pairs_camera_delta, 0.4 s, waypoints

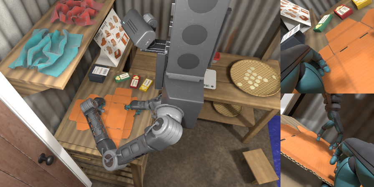R -65 125 1392, -45 46 77, -88 -39 -28, 30, tips 16 16 107, 16 78 108, 6 44 74, -10 40 66. L -261 107 1391, 2 60 80, -18 79 -58, 52, tips 16 -13 125, 20 -81 126, 4 -80 125, -12 -81 121. Base. Camera 1216, -2 -60 -80

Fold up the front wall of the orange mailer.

R: position x=+0 y=+1 z=+0 rotation rx=-0.1 ry=+0.0 rz=+0.0 grip=-1 thumb thumb_x=+0 thumb_y=-1 thumb_z=-1 index index_x=+0 index_y=+0 index_z=+0 middle middle_x=+0 middle_y=-1 middle_z=-1 ring ring_x=+0 ring_y=+0 ring_z=+0 | L: position x=+1 y=+16 z=+21 rotation rx=+0.1 ry=-0.3 rz=+0.1 grip=+1 thumb thumb_x=+0 thumb_y=+0 thumb_z=+0 index index_x=+0 index_y=+0 index_z=+0 middle middle_x=+0 middle_y=+0 middle_z=+0 ring ring_x=+0 ring_y=+0 ring_z=+0 | base forward=+0 left=+0 turn_left=+0.0
